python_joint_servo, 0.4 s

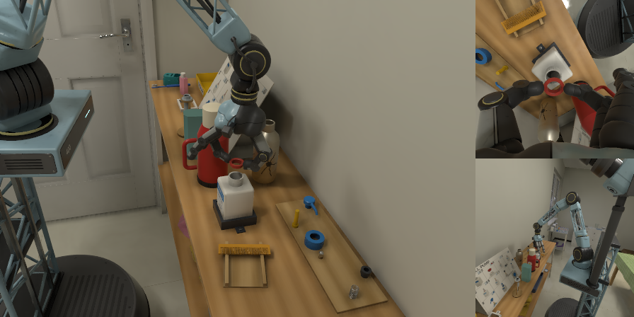R joints 38 26 32 118 -18 44 -145, 591 -101 171, -6 2 -100, -87 49 6, 33, tips 0 -31 158, 30 110 167, 0 26 160, -30 110 167. Torso joints 495. Base. Camera 500 -932 714, 10 84 -53, 100 -9 4
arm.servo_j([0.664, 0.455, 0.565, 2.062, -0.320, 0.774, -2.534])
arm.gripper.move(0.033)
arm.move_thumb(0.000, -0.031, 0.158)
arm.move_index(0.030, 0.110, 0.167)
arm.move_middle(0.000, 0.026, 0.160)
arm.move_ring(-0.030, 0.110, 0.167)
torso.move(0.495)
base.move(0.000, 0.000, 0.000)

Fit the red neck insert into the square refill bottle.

arm.servo_j([0.664, 0.460, 0.565, 2.062, -0.320, 0.773, -2.535])
arm.gripper.move(0.018)
arm.move_thumb(0.000, -0.029, 0.157)
arm.move_middle(0.000, 0.023, 0.159)
